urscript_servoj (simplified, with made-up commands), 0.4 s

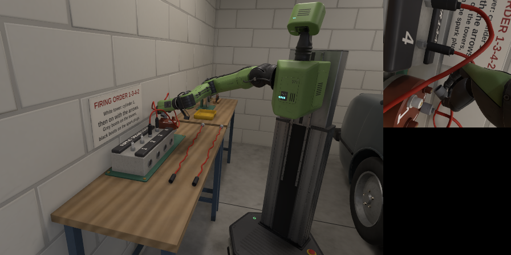R joints -13 74 116 -101 27, 356 -604 179, -42 -80 -43, 88 -48 3, 6, tips 14 36 123, 24 61 126, 6 53 126, -10 43 56. Torso joints 646. Base. Camera 1111 447 516, -65 -69 -32, -74 68 3
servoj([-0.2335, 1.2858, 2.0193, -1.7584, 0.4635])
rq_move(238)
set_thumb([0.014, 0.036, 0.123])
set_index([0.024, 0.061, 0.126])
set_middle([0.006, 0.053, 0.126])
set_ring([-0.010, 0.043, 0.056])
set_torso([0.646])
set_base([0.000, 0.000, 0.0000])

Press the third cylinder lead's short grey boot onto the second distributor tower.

servoj([-0.3351, 1.3650, 2.0445, -1.7077, 0.4504])
rq_move(255)
set_thumb([0.016, 0.048, 0.119])
set_index([0.023, 0.053, 0.123])
set_middle([0.005, 0.046, 0.122])
set_ring([-0.010, 0.042, 0.056])
set_base([0.000, 0.000, -0.0002])
